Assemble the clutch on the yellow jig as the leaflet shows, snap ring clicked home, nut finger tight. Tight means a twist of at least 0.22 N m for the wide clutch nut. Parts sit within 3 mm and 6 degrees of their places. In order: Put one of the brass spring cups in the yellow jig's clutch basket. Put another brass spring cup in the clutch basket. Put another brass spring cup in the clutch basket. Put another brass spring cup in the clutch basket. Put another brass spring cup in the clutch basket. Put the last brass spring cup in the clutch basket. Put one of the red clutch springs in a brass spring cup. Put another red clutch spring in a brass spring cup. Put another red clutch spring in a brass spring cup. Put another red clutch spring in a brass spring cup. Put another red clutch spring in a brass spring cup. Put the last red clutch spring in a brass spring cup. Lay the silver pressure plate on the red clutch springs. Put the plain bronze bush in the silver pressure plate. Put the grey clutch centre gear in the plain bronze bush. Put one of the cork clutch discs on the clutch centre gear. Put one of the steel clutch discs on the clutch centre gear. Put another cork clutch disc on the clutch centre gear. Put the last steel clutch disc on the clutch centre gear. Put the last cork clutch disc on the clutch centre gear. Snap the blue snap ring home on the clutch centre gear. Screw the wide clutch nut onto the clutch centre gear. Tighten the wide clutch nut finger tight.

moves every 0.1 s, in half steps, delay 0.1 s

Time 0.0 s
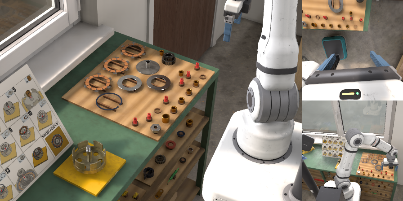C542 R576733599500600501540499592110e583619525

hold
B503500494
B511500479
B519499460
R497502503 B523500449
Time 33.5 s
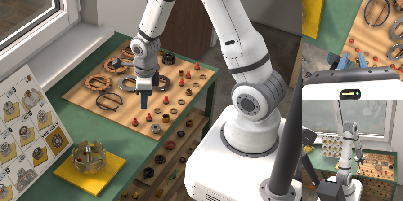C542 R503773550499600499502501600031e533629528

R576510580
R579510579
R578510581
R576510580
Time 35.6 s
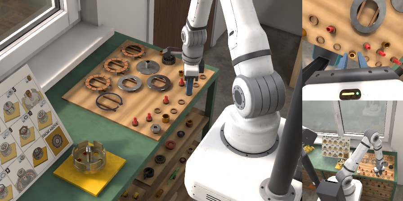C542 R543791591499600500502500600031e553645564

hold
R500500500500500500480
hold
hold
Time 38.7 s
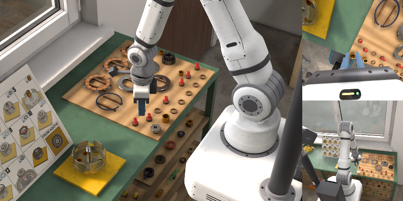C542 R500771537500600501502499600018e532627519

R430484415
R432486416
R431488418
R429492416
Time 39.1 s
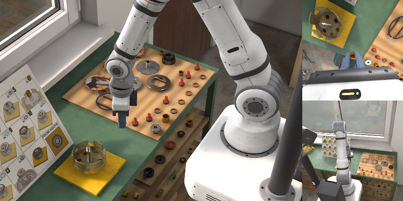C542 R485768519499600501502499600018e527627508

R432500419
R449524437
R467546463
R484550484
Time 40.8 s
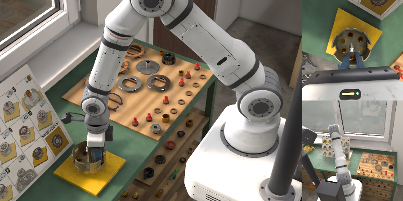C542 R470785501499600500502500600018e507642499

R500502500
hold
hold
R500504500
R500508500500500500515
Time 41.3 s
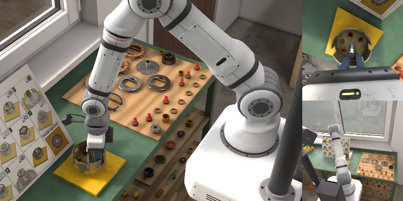C542 R470786501499600500502500600018e507642499

R500508500500500500506
hold
hold
hold
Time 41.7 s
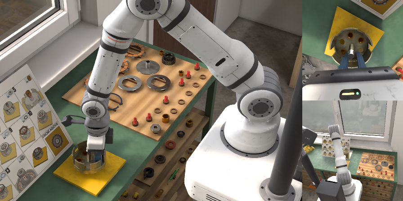C542 R470787501499600500502500600024e506643499

hold
R501478498
R500452500
R500422500
R504410508501500498507
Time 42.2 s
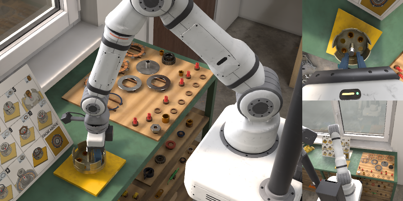C542 R470783501499600500502500600024e509640498

R521432536501502498500
R539466566500506500500
R551492587500510500500
R554502594500510500500
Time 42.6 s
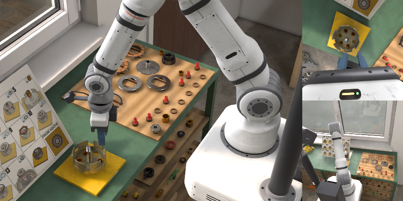C542 R474769508499600500503500600031e521630502

R556508595500510500500
R556508595500510500500
R556508595501510498500
R556508595501510498500
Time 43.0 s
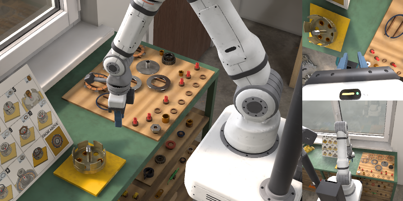C542 R486770528499600500511501599031e526629514

R556510595502510501500
R556510595502510501500
R556508595501510498500
R556508595501510498500
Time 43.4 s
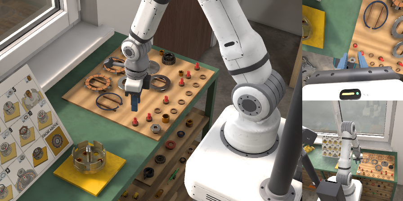C542 R498772548498600500518500598031e532630526

R556510595501510498500
R556510595501510498500
R555508597500510500500
R555508597502510501500
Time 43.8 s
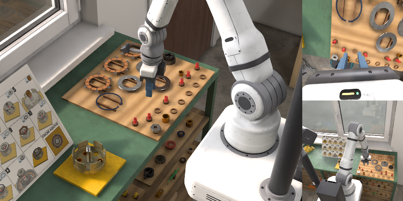C542 R509773566499600500525500597031e538632538

R556510595503510500500
R556510595501510498500
R555508597501510498500
R555508597500510500500
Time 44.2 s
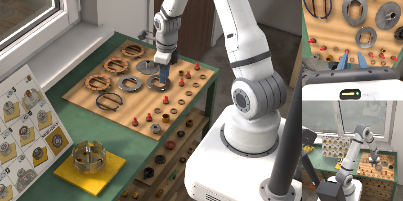C542 R522775589499600500532500595031e545636550

R556508595500510500500
R554512591501510498500
R544524577503508500500
R533536557503506500500
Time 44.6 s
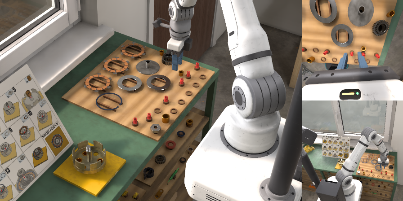C542 R534777609499600500539501592031e553642561

R519538533
R506532512
R500518500500500500500
R498506499
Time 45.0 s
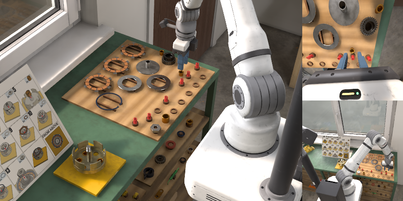C542 R539785617499600500542500591031e554649568

hold
hold
hold
R498516499
R500530497
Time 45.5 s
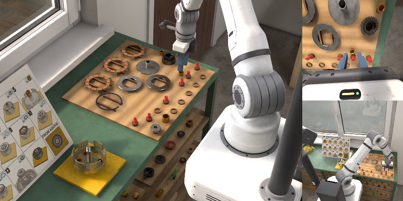C542 R538785617499600500542500591031e554649569

R500532497
R500522500
R500512500
hold
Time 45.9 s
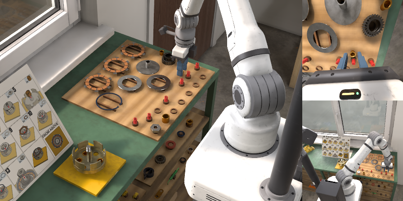C542 R538791616499600500542500591031e553653571

R500500500
R500500500500500500480
hold
hold
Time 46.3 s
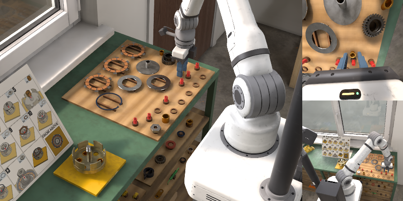C542 R538792617499600500542500591027e553654572

hold
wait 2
R501500498500500500492
hold
hold
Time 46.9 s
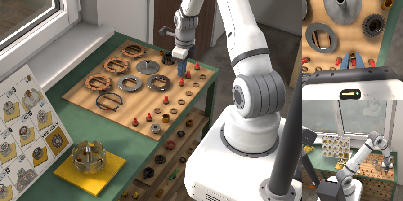C542 R538792616499600500542500591018e553654572

hold
R500476500
R496454495500498500500
R481442472500490500500
R463448445500480500500
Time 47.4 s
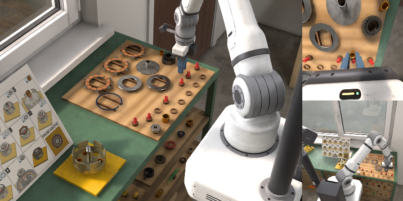C542 R538787616499600500542500591018e554650569

R450462421500474500500
R442476408500470500500
R439484406500468500500
R439486406500466500500
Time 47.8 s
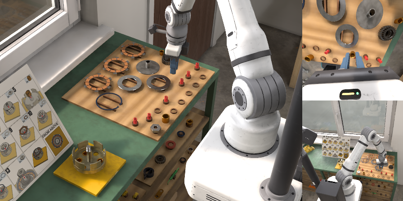C542 R530779604499600501528499596018e548641558

R440486404500466500500
R440484404499468502500
R439484406497468500500
R440486407497468500500
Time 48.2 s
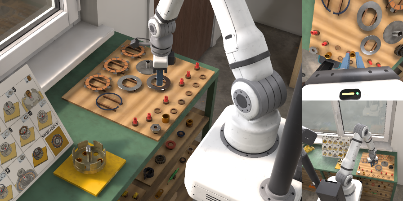C542 R517776583499600501503499600018e540635546

R439486406500468500500
R439484406500468500500
R439484406499466502500
R439486406499466502500
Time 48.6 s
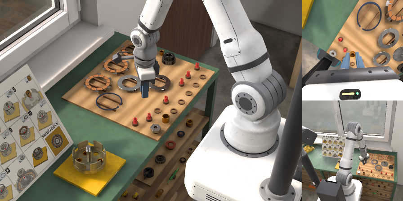C542 R503773563500600501479499598018e533631533

R439486406499468502500
R439486406500468500500
R439484406500468500500
R436484407497468500500
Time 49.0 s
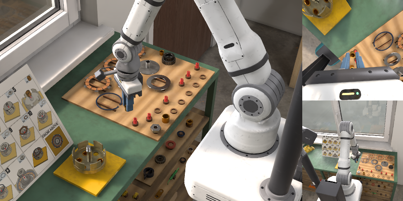C542 R489770540499600501454498589018e528630520

R436486407497468500500
R437490405500466500500
R437492405500466500500
R437492405499468502500
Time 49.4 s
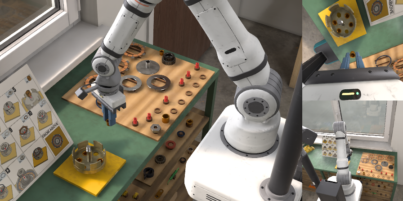C542 R477767523499600501436499577018e523630508

R439494406497468500500
R441500410497468500500
R455526432500476500500
R473552459500486500500
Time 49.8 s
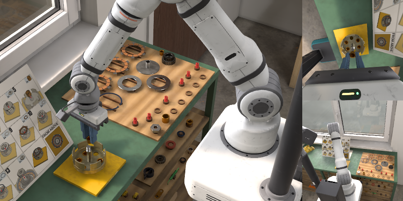C542 R464766502499600501419499559018e518633497

R487554484
R495538497
R500520500
hold
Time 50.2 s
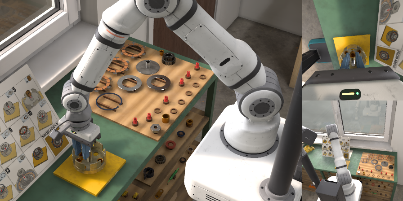C542 R459776495499600501414499551018e510639494

hold
hold
hold
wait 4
R502518501
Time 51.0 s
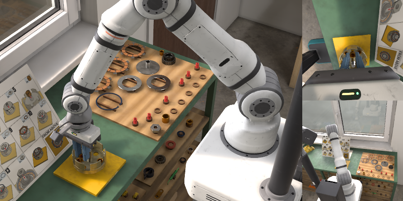C542 R459777495499600501414499551018e509640494

R503536500
R500540500
R500530500
R500520500
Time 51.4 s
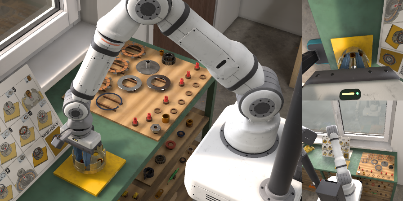C542 R459783495499600501414499551018e505644494

R500514500
R500508500
hold
hold
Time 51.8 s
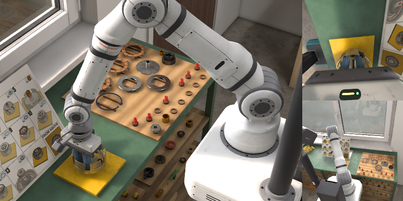C542 R459786495499600500414499551018e503646494

R500504500
R500510500500500500515
R500508500500500500506
hold
hold
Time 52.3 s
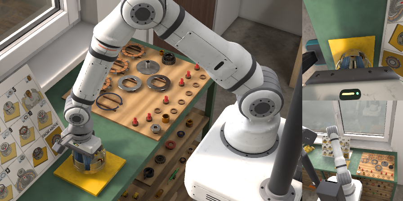C542 R459787495499600500414499551018e502647494

hold
hold
hold
hold
hold
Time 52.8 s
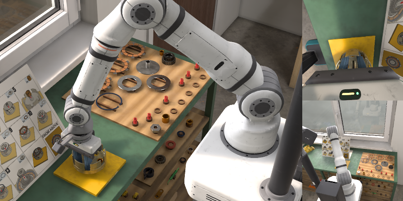C542 R459787495499600500414499551024e502647494

R500476500
R500450500
R502418501
R505406511500502500507
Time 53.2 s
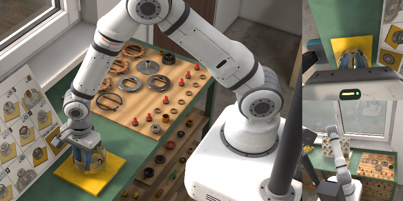C542 R459780495499600500414499551024e506643494

R518430544500512500500
R532470581498522499500
R538498602498528499500
R542506607500528500500
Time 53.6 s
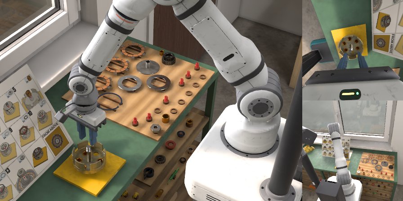C542 R463768506499600500420499560031e516634499

R543506606500528500500
R542506607500530500500
R542508607501530498500
R541508606501530498500
